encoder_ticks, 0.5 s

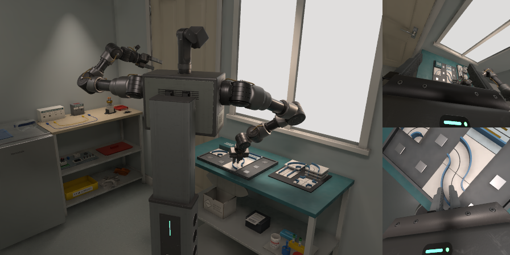R joints 65 44 -124 119 -5 -53 -80, 418 -200 882, 48 24 -84, 41 -91 -3, 15. L joints 64 75 -16 120 -64 18 -54, 500 344 1432, 64 -68 -36, -55 -73 41, 110. Torso joints 893. Base. Camera -1348 -480 1690, 90 29 -32, 31 -95 0
2784,2547,632,3407,1996,1442,1133,15,2774,2900,1866,3412,1316,2250,1438,110,893,0,0,2048

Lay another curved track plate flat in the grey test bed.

2808,2757,656,3445,2000,1516,1099,22,2771,2901,1866,3411,1318,2251,1436,110,893,0,0,2048
